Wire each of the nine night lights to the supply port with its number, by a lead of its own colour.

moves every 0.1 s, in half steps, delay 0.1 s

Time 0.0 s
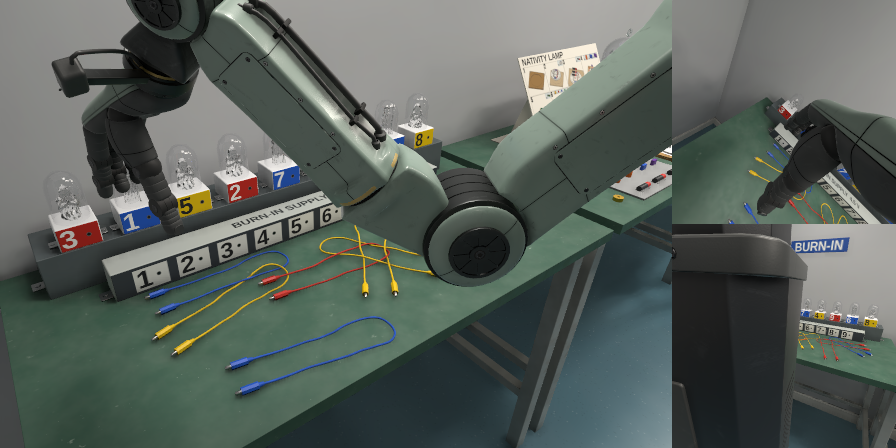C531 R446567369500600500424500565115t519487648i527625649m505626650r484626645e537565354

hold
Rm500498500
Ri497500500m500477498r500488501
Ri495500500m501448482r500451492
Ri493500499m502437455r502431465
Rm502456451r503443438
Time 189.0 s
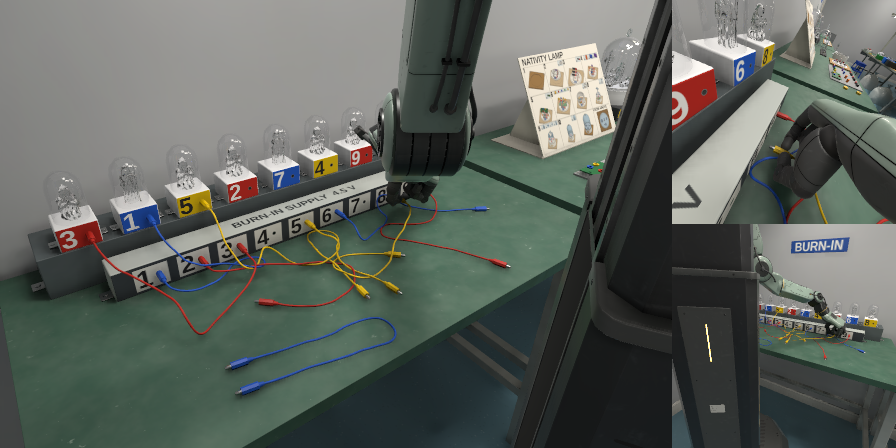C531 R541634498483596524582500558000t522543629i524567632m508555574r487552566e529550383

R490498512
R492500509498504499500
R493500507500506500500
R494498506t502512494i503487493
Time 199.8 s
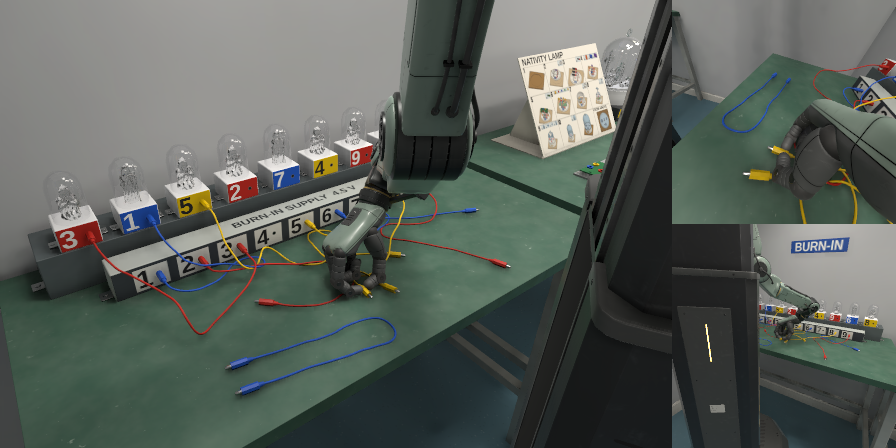C531 R515641420517593469413500451000t523542628i525565630m508552585r487548575e529551380

Rt502520489i504481488m500500496r500501497
hold
R500496500t502521489m500500496r500501497
R500480500
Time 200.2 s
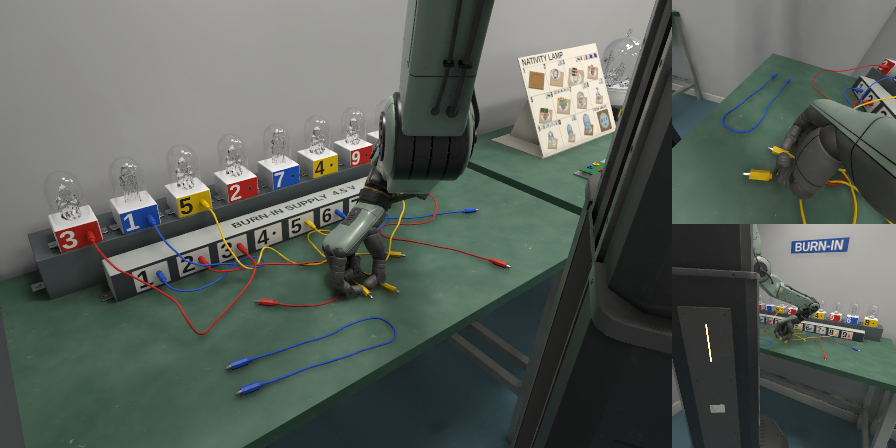C531 R515641420517593469413500451000t523542628i525565631m508552579r487549571e529551380

R497462501500504500500t502518491i504483490m500501497r500501497
R492452505501514498500t501514493i502487492m500501498
R486456510502528497500t501515492i503486491m500502498r500501498
R479472518502542494500t502517491i502484489m500501499r500501499
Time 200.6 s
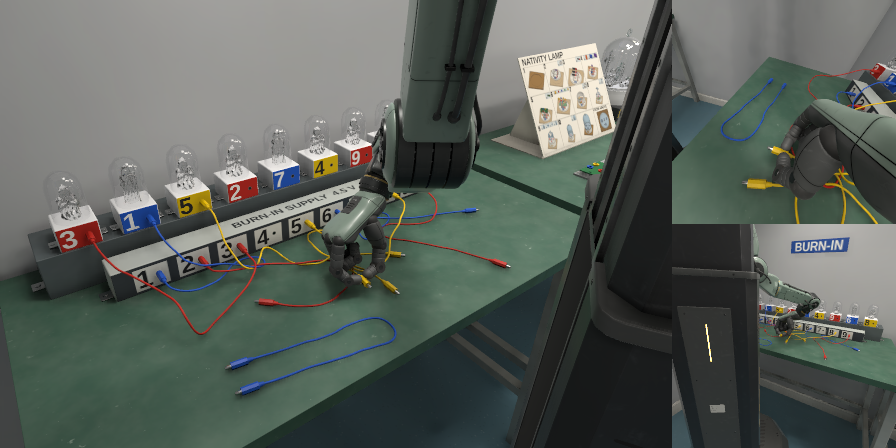C531 R514634420516593469410501456000t522542629i526565631m508553576r487550568e529552376

R474486521503554492500t503519489i501482488
R472490522503558492500t504521488i503481487
R473490520503558492500m500500501
R472488522501558491500
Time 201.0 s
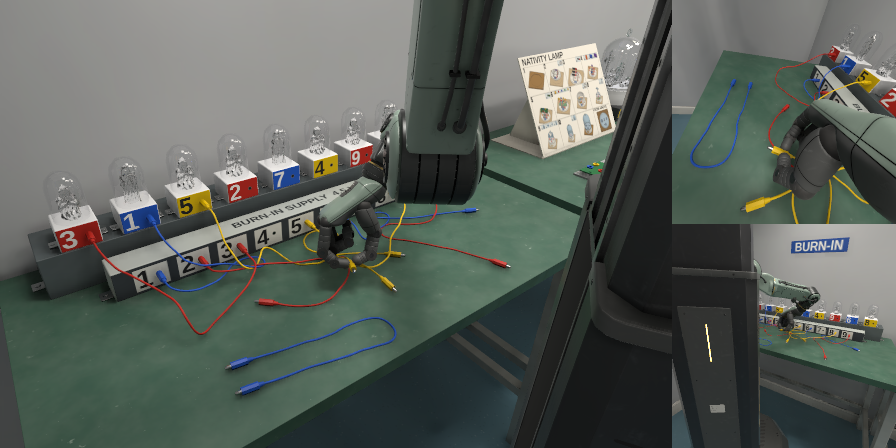C531 R508630425509593465401507492000t522542629i525565631m508554575r487551567e529554369

R472488522501558491500t503521489
R472490522500558493500
R472490522500558493500
R473490523498558492500
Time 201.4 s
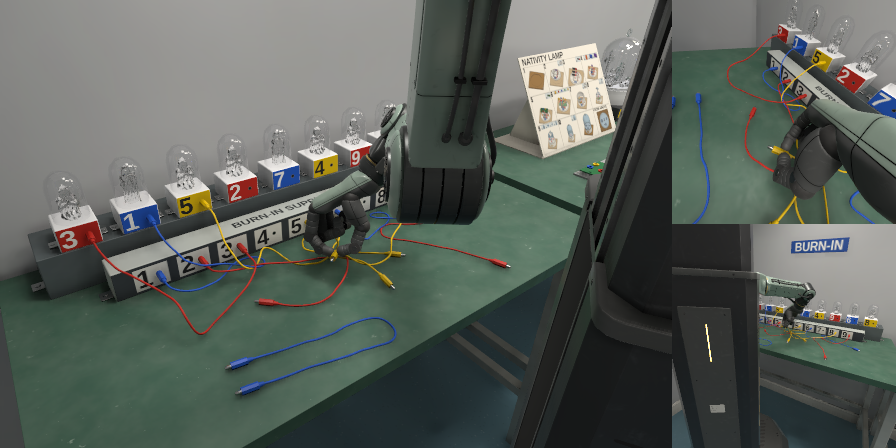C531 R501627430498593463410514541000t522542629i525565631m508554576r487551567e529555358

R473490520495558492500
R473490520497558493500
R475492520497558493500
R476492518496558495500
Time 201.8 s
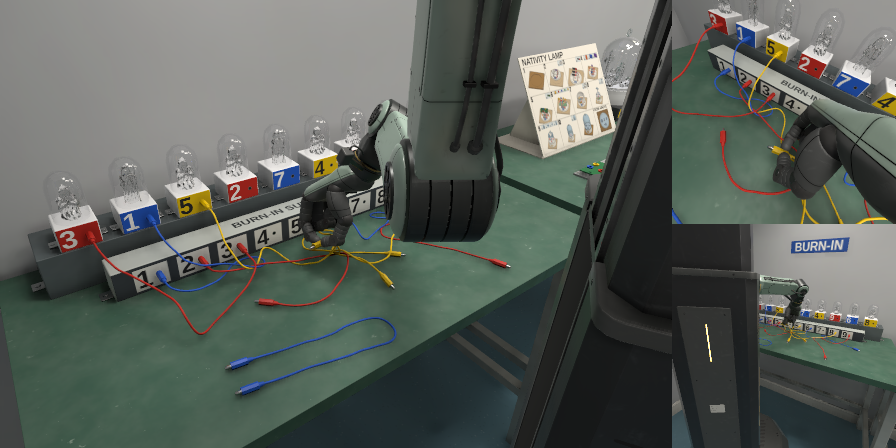C531 R495625435489592463433520572000t522542629i525565631m508554576r487551567e529555352

R476492518498558496500
R477494514497556498500
R480494513498552499500
R482496512498550499500
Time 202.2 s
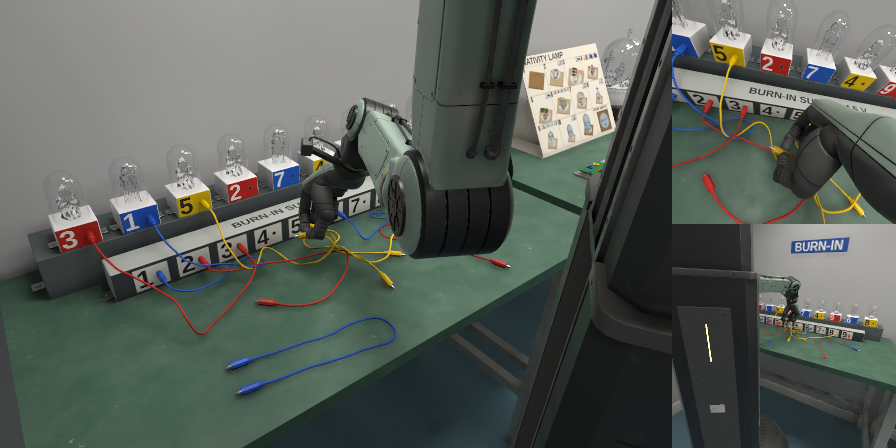C531 R489623439476592468471525592000t522542629i525565631m508554576r487551567e530555346

R484498511498550499500
R484498506501550498500
R487500506503548499500
R488502504503546499500t502520489i505480486
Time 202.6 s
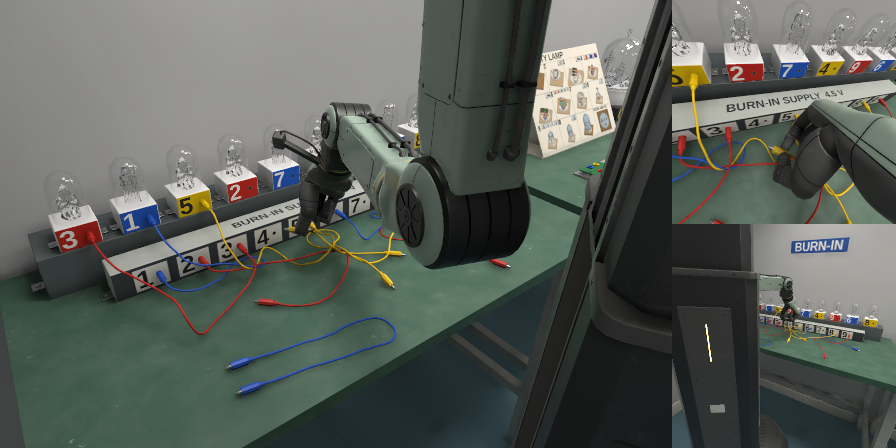C531 R485622442467592479508526596000t522542629i525565631m508554576r487551567e532554342

R490504501506544499500
R494506498508544495500
R496510495509542494500
R499512490510540492500
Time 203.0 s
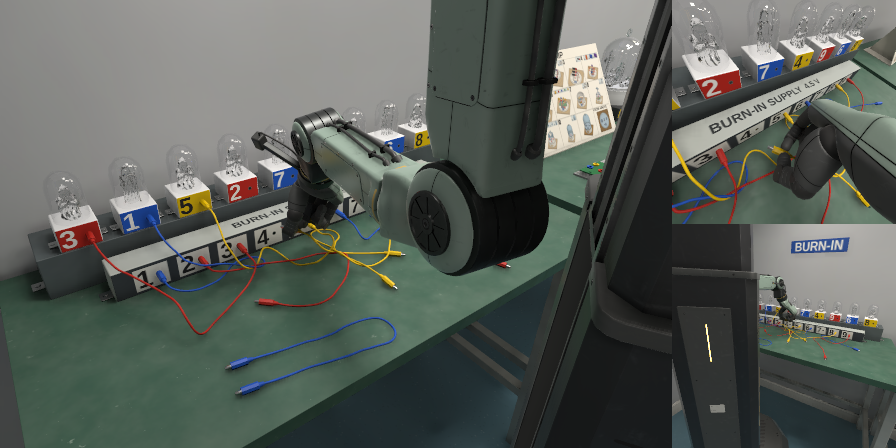C531 R483623443464593497545520587000t522542629i525565631m508554576r487551567e535554341

R503516488513540491500
R501518491514542490500
R496522495513544487500
R487526509511538486500
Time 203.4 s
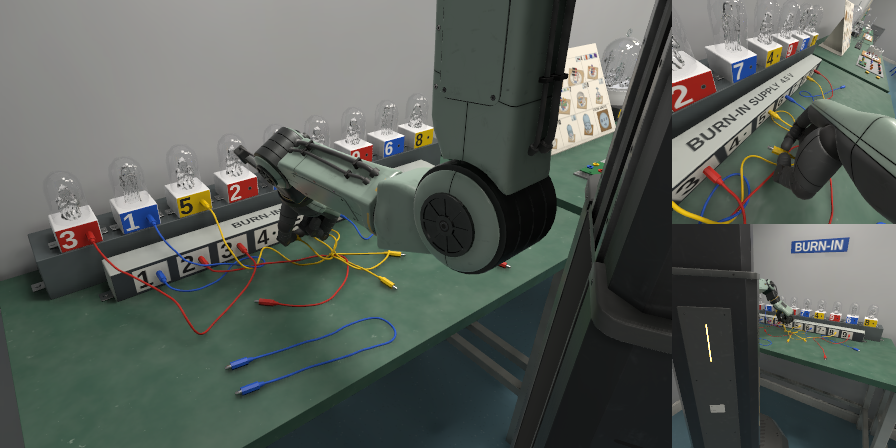C531 R483627441471595514568510573000t522542629i525565631m508554576r487551567e536554344

R474528529506524490500
R470528540502514494500
R475522536t501518490i504481487
R482512524t501520489i504480486
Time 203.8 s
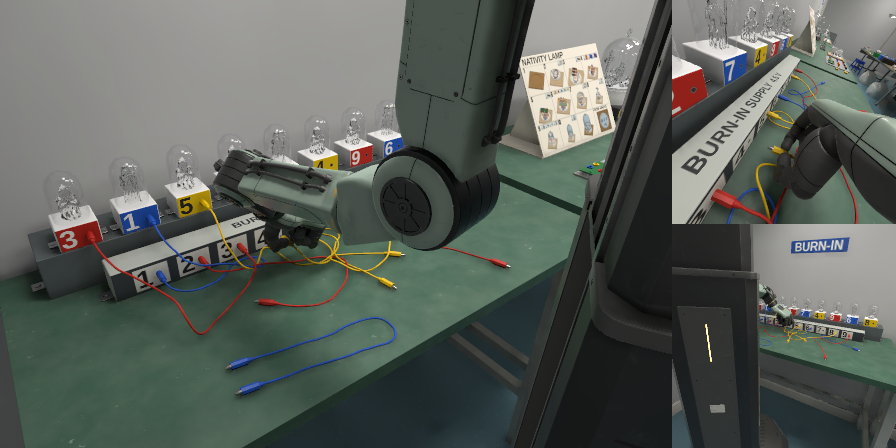C531 R479633447483595525582500558000t522542629i525565631m508554576r487551567e526555355

hold
R500500500t502518490i504481487
Rt501514493i503485490m500500499r500501500
Rt500510495i502488493m500500498r499501499
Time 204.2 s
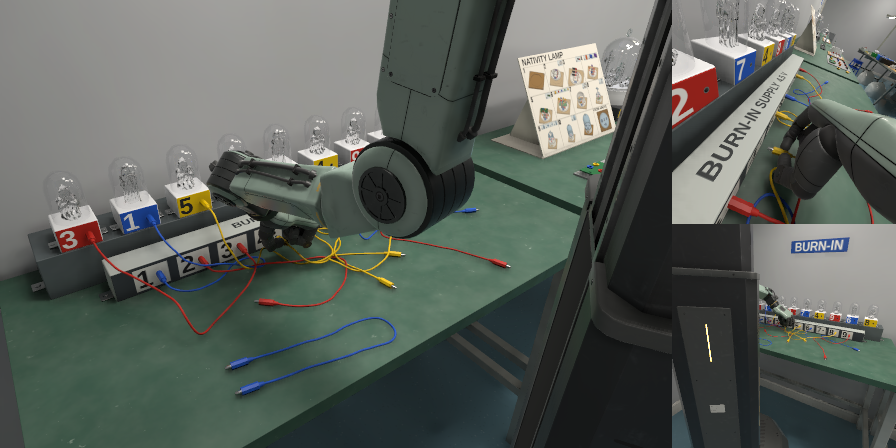C531 R477634450483596524582500557000t521542629i525565631m508554576r487551567e523555358

Rt500509495i502489493m500500499
Rr500500501
R499500502502502501500m500500501r500500501
R497500505507504504500
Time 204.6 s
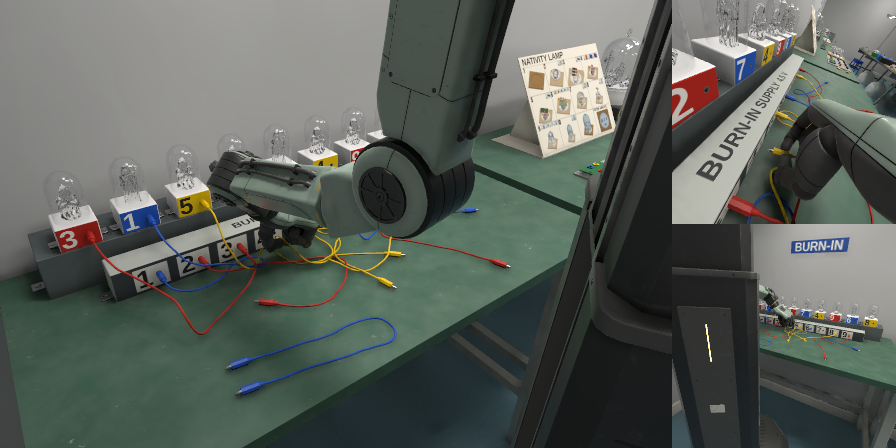C531 R477634450483596524582500557000t520541629i525565631m508554574r486552566e523555358

R495498508508506505500
R495500508508508505500
R492500509507506504500
R492500509502504501500
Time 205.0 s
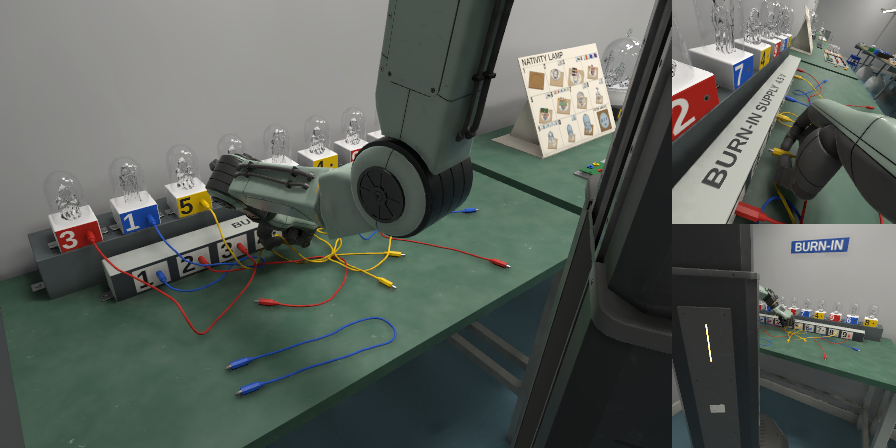C531 R476634452481593530585500553000t520541629i525565631m508554575r486552567e522554359

R492498509500504500500
R493500507500506500500
R492500509t502512495i503487492
R493498507500502500500t503514494i503485491
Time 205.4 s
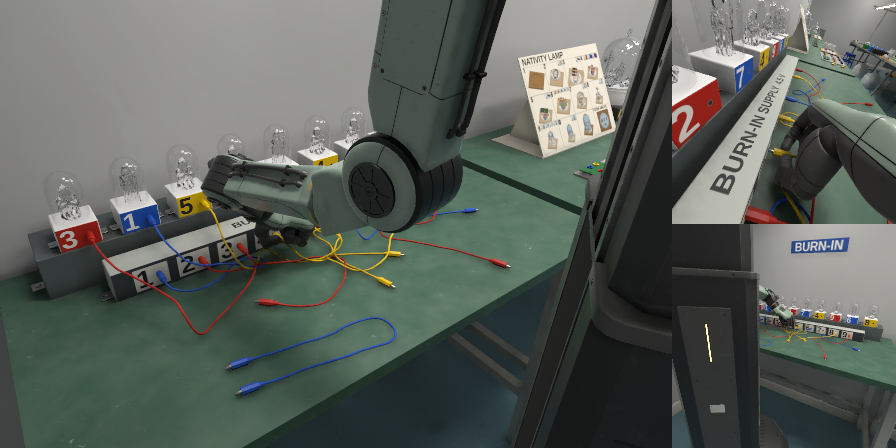C531 R475634453482593532587500550000t518542629i525565631m508554575r486552567e520554361

Rt505516493i504484489
Rt505518491i504482487
Rt506519490i505480486
R496498502t506520489i505479485
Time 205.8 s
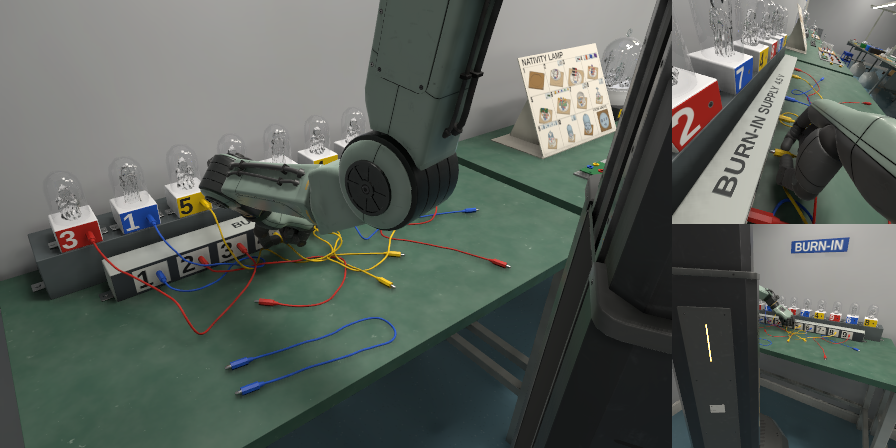C531 R475634453482593532587500549000t517542629i525565631m508554575r486552567e519554361

R503498495499498502500
R508500488500494500500
R514500483500494500500t505519490i504481486
R513500484t505515493i504485490m500500499r500500499
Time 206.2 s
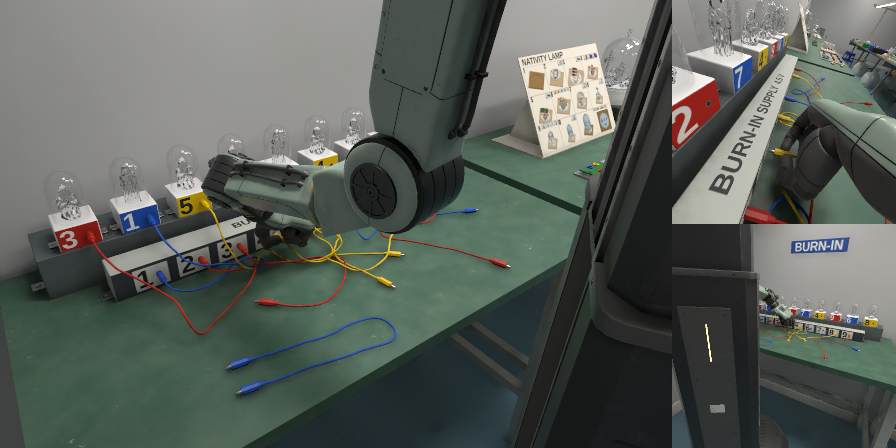C531 R475634452481593532586500551000t518542629i525564631m508554575r486552567e521554360

R507500493500498500500t504511495i502488492
R501500498t504510496i503489493
Ri500490494
Ri495494496m500500501r500500501
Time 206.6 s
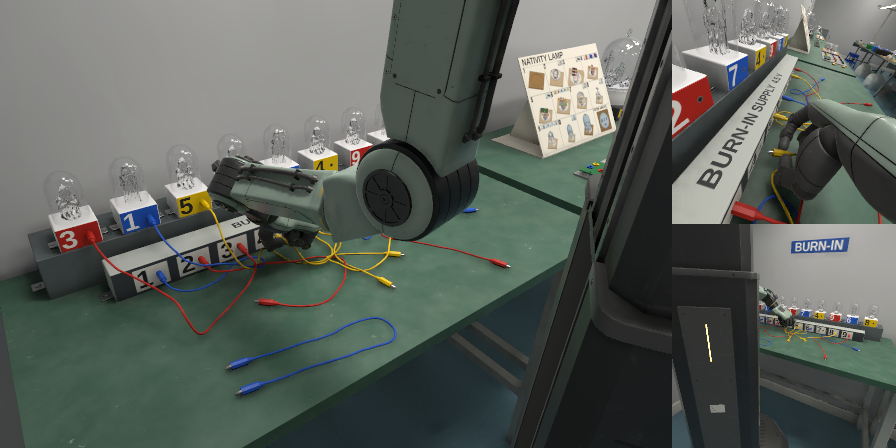C531 R477634450481593531585500553000t518542629i532562630m508554574r486552566e524555357

hold
Ri503489493
hold
hold
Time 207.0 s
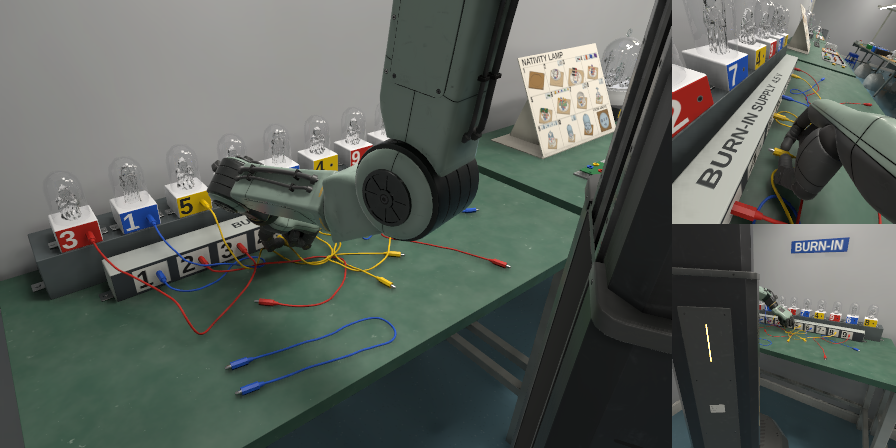C531 R477634450481593531585500553000t519542629i526565632m508554575r486552567e524555357

Ri496492495
hold
hold
Rt504510496i502489493
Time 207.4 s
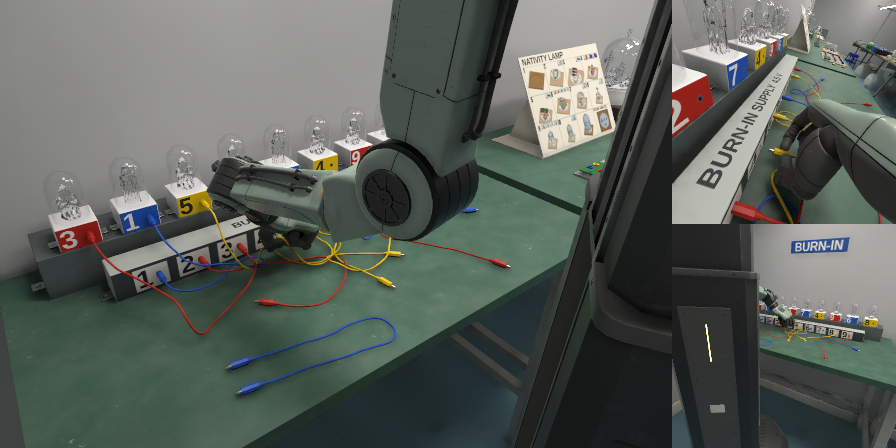C531 R477634450481593531585500553000t519542629i525565632m508554575r486552567e524555357

hold
hold
hold
hold
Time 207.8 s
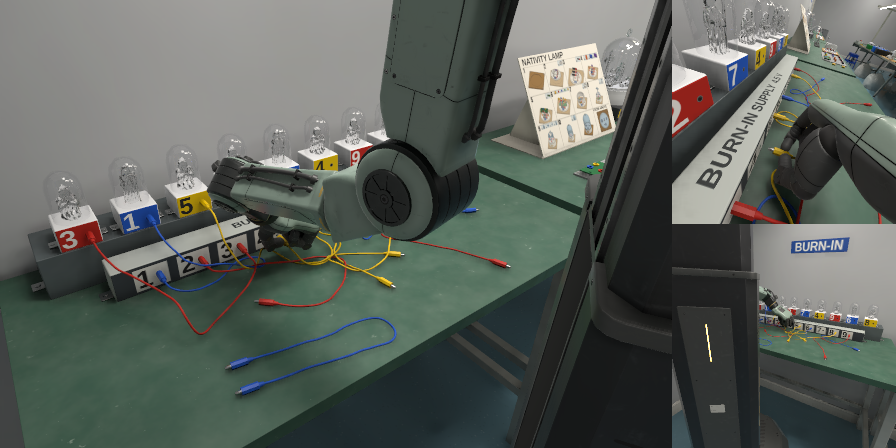C531 R477634450481593531585500553000t520542629i525565632m508554575r486552567e524555357

R499500502
R496502509495500497500
R493504515492500495500
R489502517493502496500
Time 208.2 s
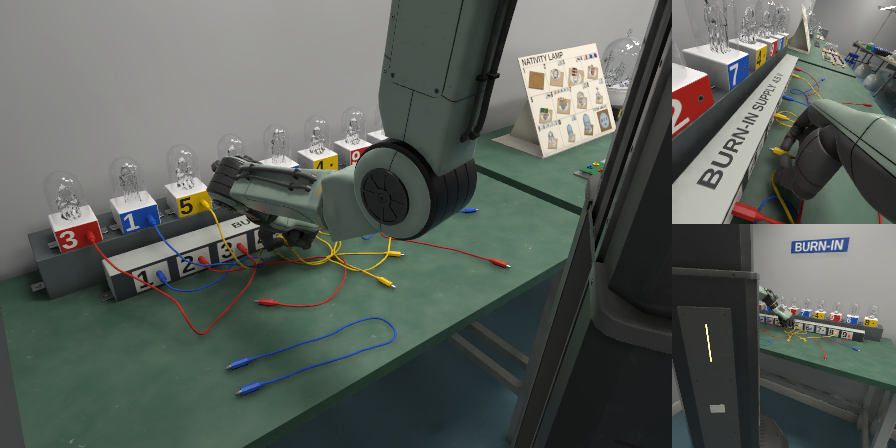C531 R477634451482594530585500553000t520542629i525565632m508554575r486552567e523554358

R490500515497504498500
R492498512498506499500
R492498509500506500500
Rt504512494i503487491
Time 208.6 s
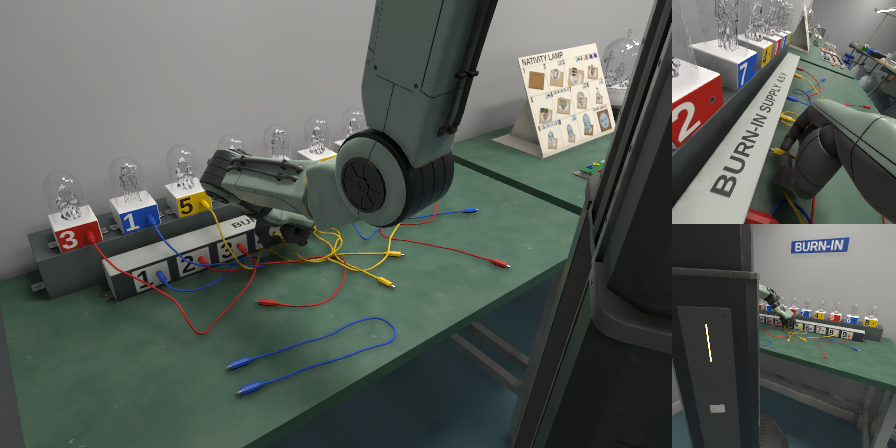C531 R475635454485595527587500550000t519542629i525565632m508554575r486552567e518554363

Rt504514493i503485490
Rt505516492i504484488
Rt505518491i504482487
Rt505520490i504480486
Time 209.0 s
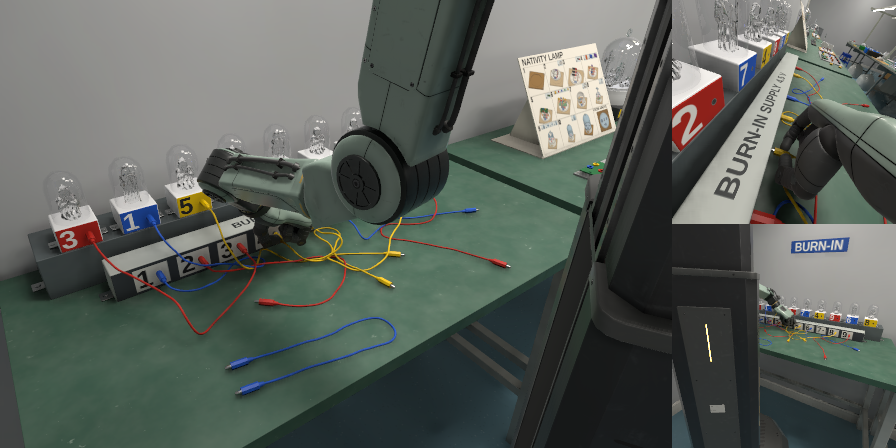C531 R475635454485595527587500549000t519542629i525565632m508554575r486552567e517554364

Rt506522487i505478483
Rt506524486i505477482
hold
R495498508500502500500
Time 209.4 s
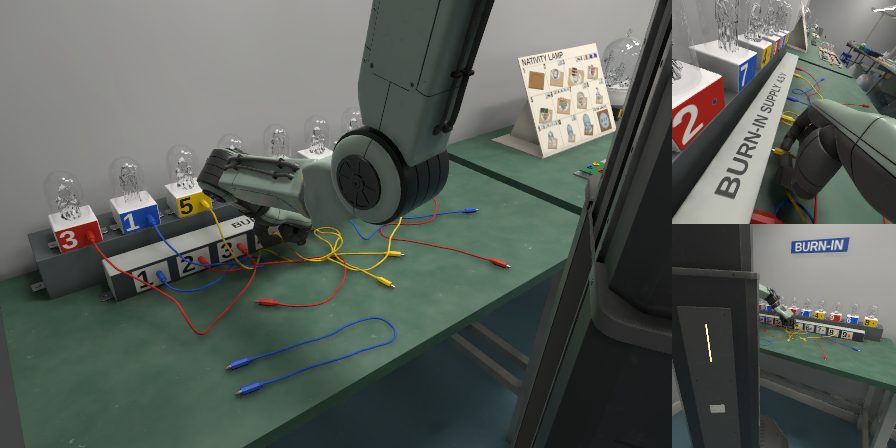C531 R475635454485595527587500549000t519542629i525565632m508554575r486552567e517554364

R490498512498502499500
R489496514
R485496516500502500500
R484496518499502502500
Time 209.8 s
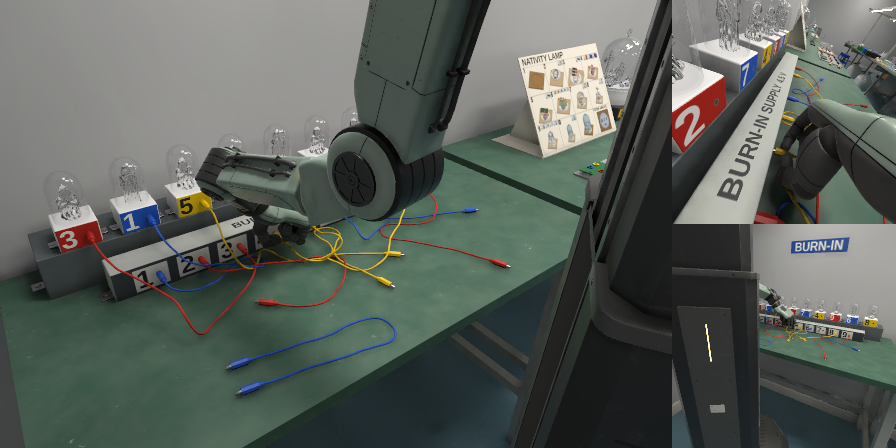C531 R474635455486595527588500548000t518543628i525565632m508554575r486552567e516553365

R481494519499502502500
R480492516
hold
hold
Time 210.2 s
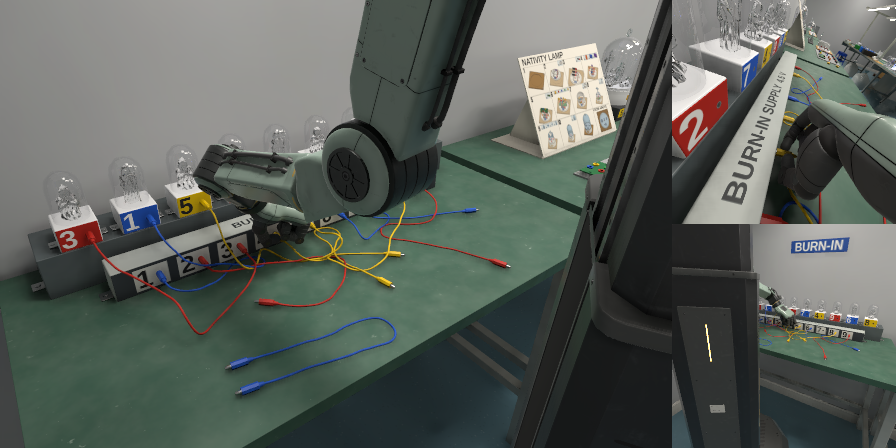C531 R473635456486596526589500546000t516544628i525565631m508554575r486552567e514553367

R486494510
hold
hold
R491498506
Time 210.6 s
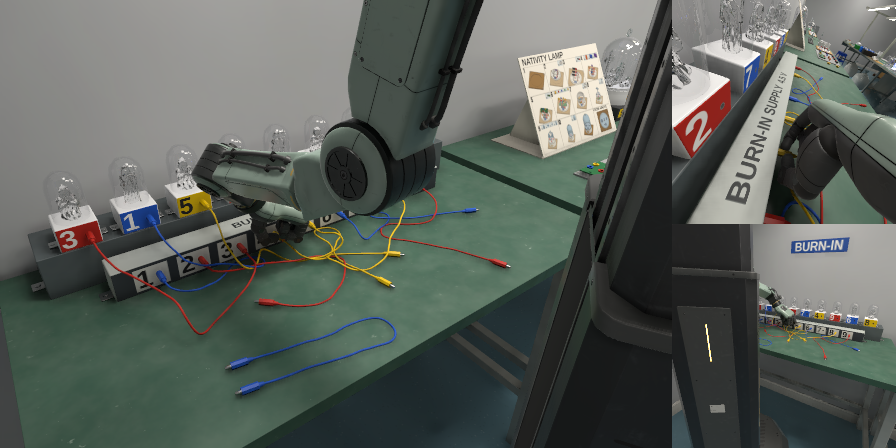C531 R473635456486596526589500546000t516544628i525565631m508554575r486552567e514553367

R496500502500500500500t507518490i503482488
R499500502t502506497i501493496
Rt499500500i499500500
Rt500499500i500501500
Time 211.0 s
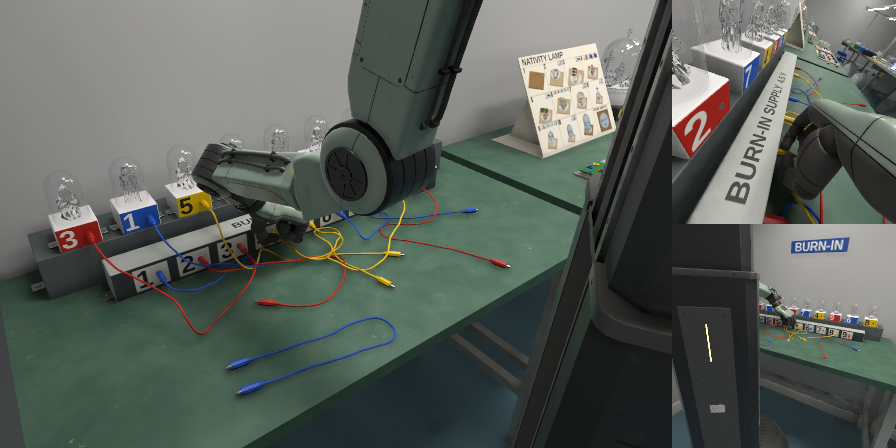C531 R474635456487596526589500546000t516543628i525565631m508554575r486552567e514553367

Rt500499500
Ri500501500
Rt501497500i500503500
Rt503493501i499508499m500499504r500498503
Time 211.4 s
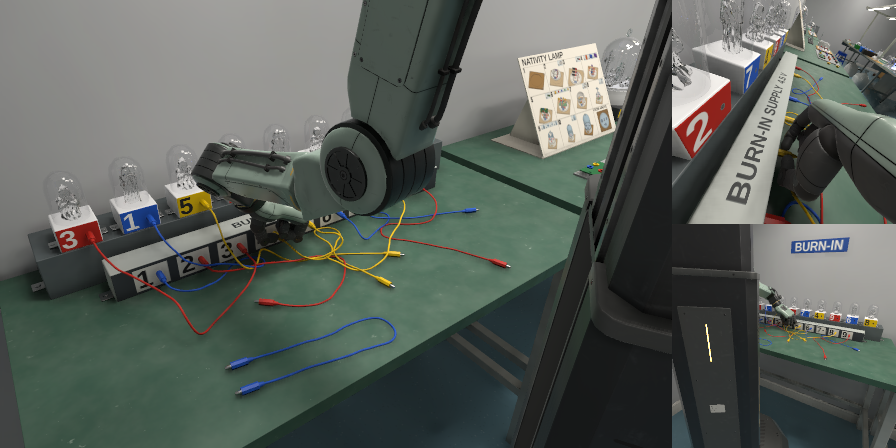C531 R473634456486596526589500546000t515542628i525567632m508554575r486552567e514553367

Rt505488502i498513499m500499507r500499506
R500500500t505493500i499509499m500500507r500499506
Rt503499500i499503500m500500507r500499507
Rt502503500m500499506r501499505
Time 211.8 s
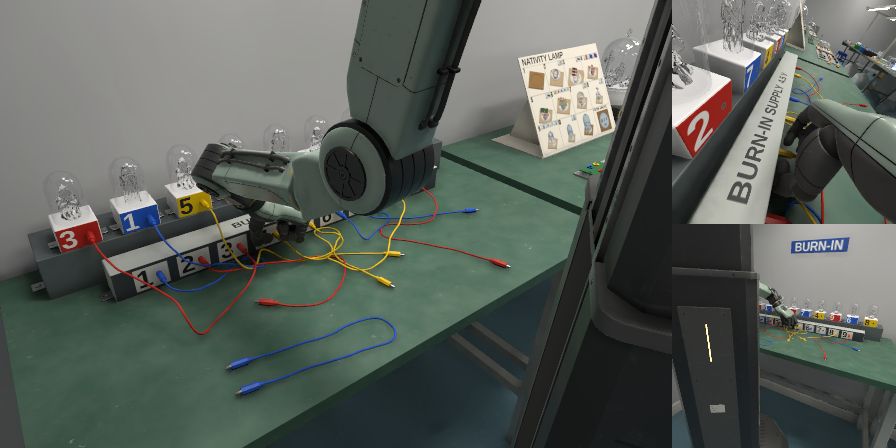C531 R473635456486596526589500546016t520531629i524579631m508553582r486551573e514553367

Rm500499505r501498505
hold
R501498498m500500502
R504490493
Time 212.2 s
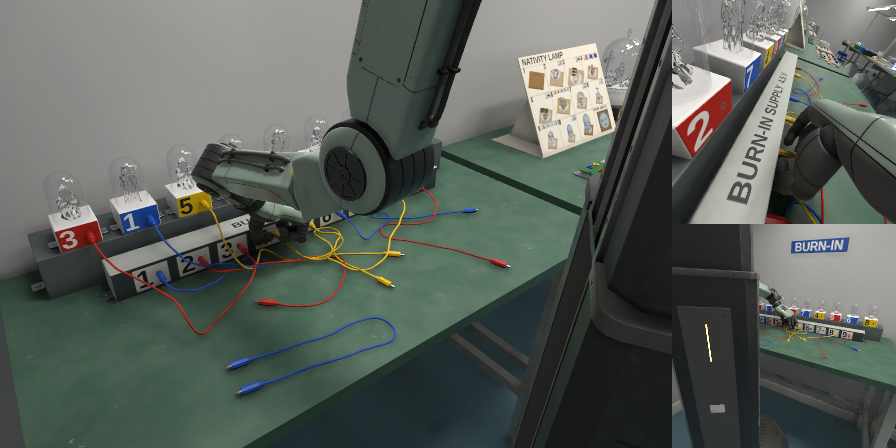C531 R473635456486596526589500546012t522534629i523578631m508552589r487548579e514553367

R510480485
R518476476
R523478472
R520484472
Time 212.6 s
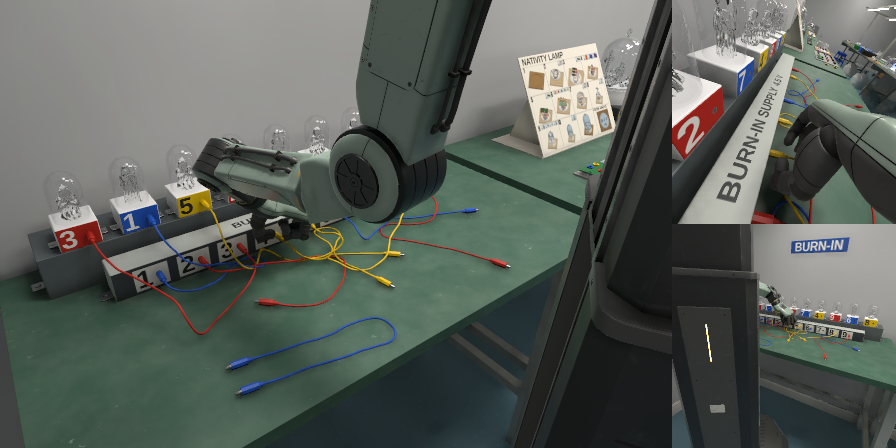C531 R475631453486596526589500546012t522534629i523578631m508552590r487548579e518554363

R517488478
R508494488
hold
hold
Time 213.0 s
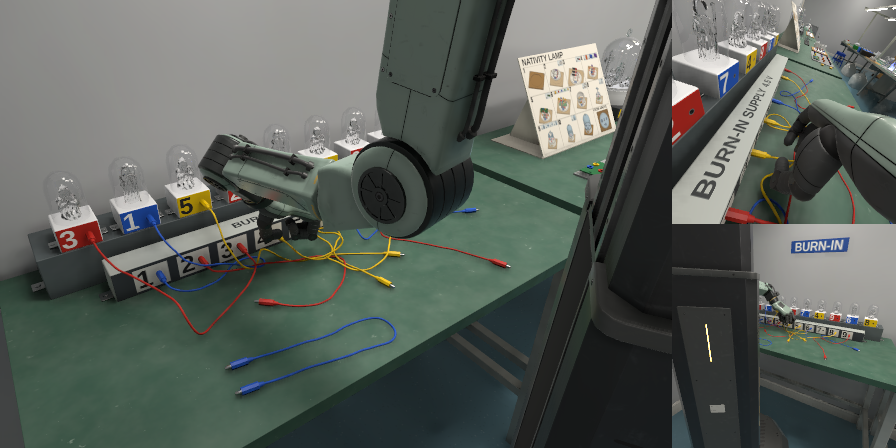C531 R479628448486596526589500546012t522534629i523578631m508552590r487548579e523555358

hold
R507498500498490503500
R516496498496476507500
R523494498494464510500
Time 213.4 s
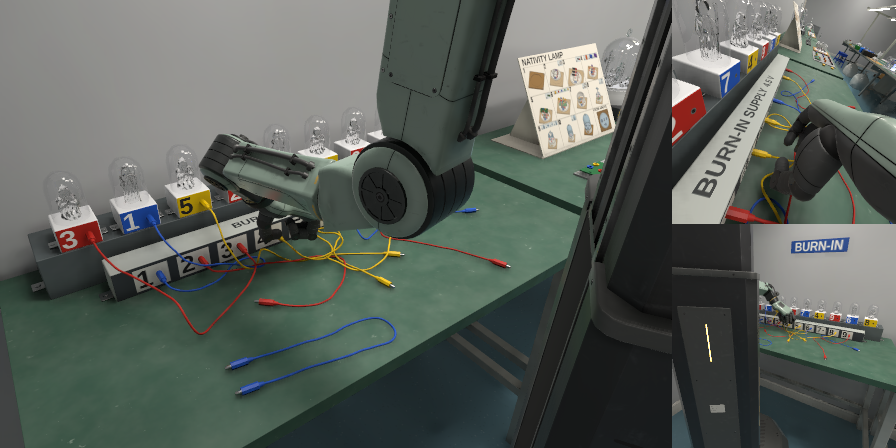C531 R480628448484596524586502551012t522534629i523578631m508552590r487548579e526555355

R525490497491456513500
R525490497492454512500
R522492500494458510500
R519494500493462507500
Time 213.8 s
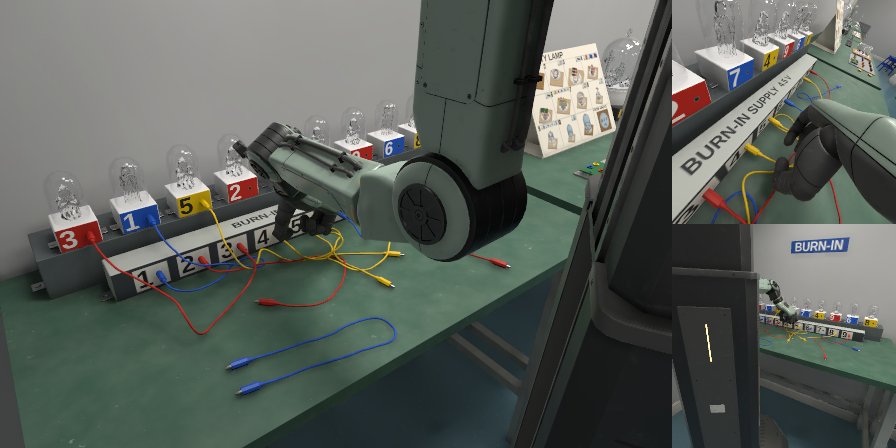C531 R484626447470595509564513576012t522534629i523578631m508552590r487548579e534554345

R519494500494462506500
R520496499494462506500
R520494499494462506500
R520496499493460503500
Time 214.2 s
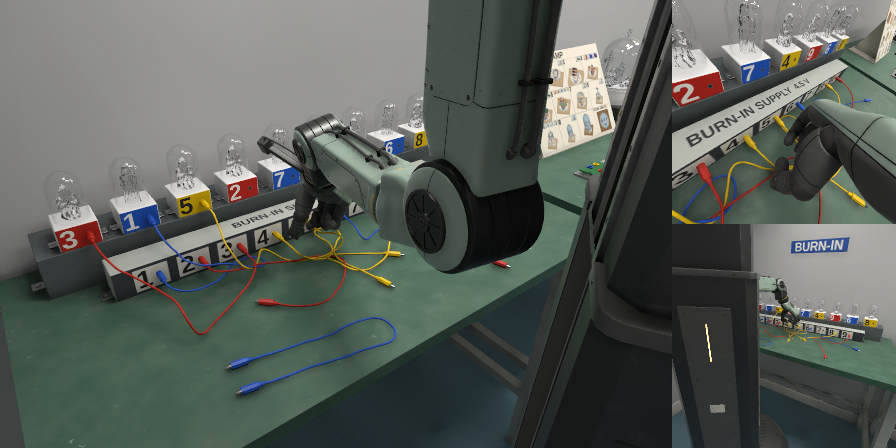C531 R488625446465593496542519589012t522534629i523578631m508552590r487548579e534554342

R517496499493458503500
R517496499494458501500
R519496500494458501500
R520498499494454501500
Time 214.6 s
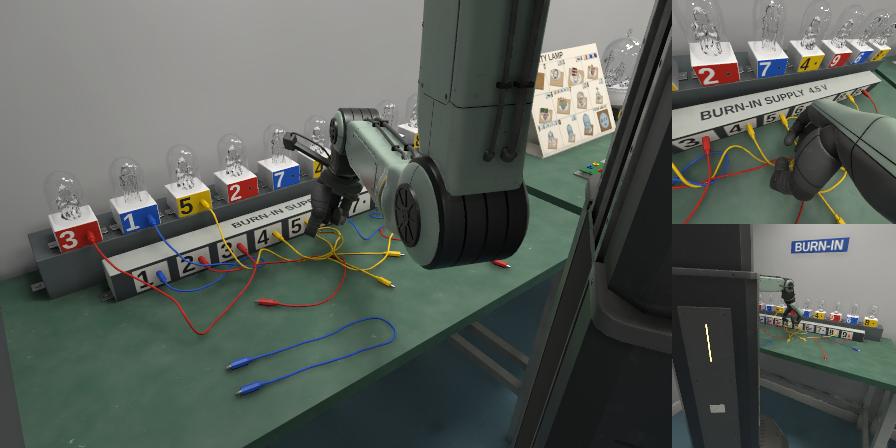C531 R492624445466592481512525596012t522534629i523578631m508552590r487548579e531554343

R523500498496450500500
R523498498496446500500t500499500i500501500
R523500498497442501500
R524502496497438501500
